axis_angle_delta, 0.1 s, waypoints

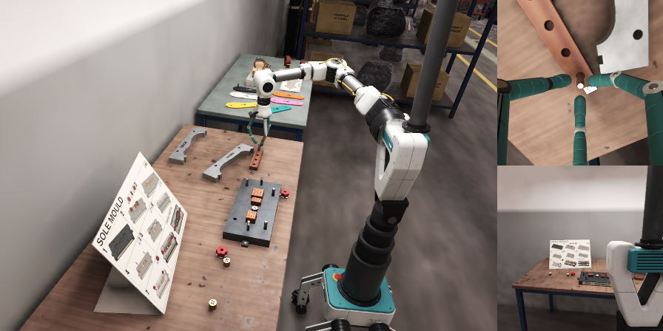R 513 -408 69, 0 0 -100, 38 -93 0, 24, tips 0 -19 199, 15 9 199, -16 9 199. Base. Camera 527 1080 900, 2 -84 -55, -100 -6 7

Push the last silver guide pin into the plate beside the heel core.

position: 0.0 0.0 -2.2; rotation: -0.10 -0.97 -0.23 0.5; gripper: 2.4; thumb: 0.0 0.1 0.1; index: 0.1 0.0 0.1; middle: 0.0 0.1 0.1
base: 0.0 -0.1 0.0
